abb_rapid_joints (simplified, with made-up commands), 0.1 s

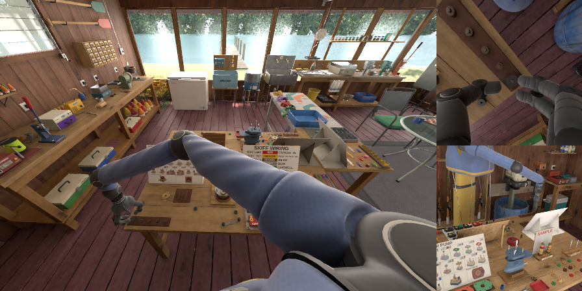R joints 76 -12 -111 62 -68 -3 54, 707 298 52, -2 0 -100, -39 92 0, 27, tips 0 -26 158, 15 24 160, -15 24 160. Torso joints 923. Base. Camera 139 -30 937, 72 -29 -63, -37 -93 0
MoveAbsJ [76.5,-12.4,-111.3,62.3,-68.2,-2.7,53.6], v10, fine, tool0;
g_MoveTo 27.2;
Set_thumb [0.0,-25.6,158.1];
Set_index [15.2,24.3,159.9];
Set_middle [-15.2,23.9,160.1];
Set_torso [922.7];
Set_base [0.0,0.0,0.0];

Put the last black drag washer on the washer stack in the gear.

MoveAbsJ [75.8,-13.5,-111.7,60.5,-67.2,-3.4,53.0], v150, fine, tool0;
Set_thumb [0.0,-25.5,158.1];
Set_index [15.2,23.8,160.1];
Set_middle [-15.2,24.1,160.2];
